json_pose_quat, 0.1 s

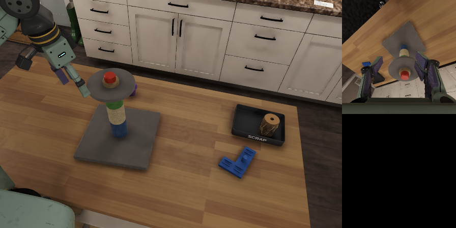R 554 -26 348, 11 -16 -98, 61 79 -6, 80. Base. Camera 82 -333 806, 67 7 -74, 14 -99 4
{"arm": {"position": [0.554, -0.026, 0.348], "rotation": [0.076, 0.321, 0.942, -0.058], "gripper": 0.080}, "base": [0.000, 0.000, 0.000]}

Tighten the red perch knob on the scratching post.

{"arm": {"position": [0.542, -0.020, 0.347], "rotation": [0.070, 0.321, 0.943, -0.057]}}
